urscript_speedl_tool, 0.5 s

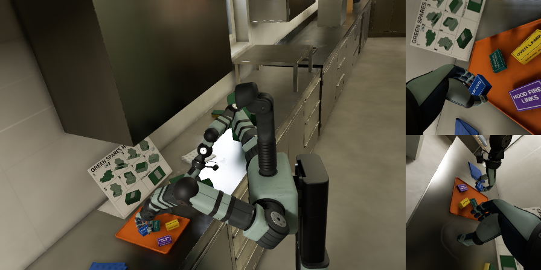R -174 943 1190, 0 100 0, -85 -1 -52, 55, tips 12 6 104, 17 73 105, 3 73 105, -11 73 102. L -389 1000 1038, -16 98 -12, 58 0 -81, 35, tips 13 -15 105, 17 -64 105, 3 -62 105, -11 -62 102. Base. Camera 1975, -7 48 87, 99 14 0

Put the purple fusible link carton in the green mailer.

speedl(in_tool([0.014, 0.033, -0.001, -0.03, -0.02, -0.21]), a=5) # right
rq_move(75) # right
set_thumb([0.000, 0.000, 0.000]) # right
set_index([0.000, 0.000, 0.000]) # right
set_middle([0.000, 0.000, 0.000]) # right
set_ring([0.000, 0.000, 0.000]) # right
speedl(in_tool([0.004, 0.206, -0.069, -0.01, 0.15, -0.19]), a=5) # left
rq_move(190) # left
set_thumb([0.000, -0.010, -0.003]) # left
set_index([0.000, 0.004, -0.001]) # left
set_middle([0.000, 0.000, 0.000]) # left
set_ring([0.000, 0.002, -0.002]) # left
set_base([0.000, 0.000, 0.000])
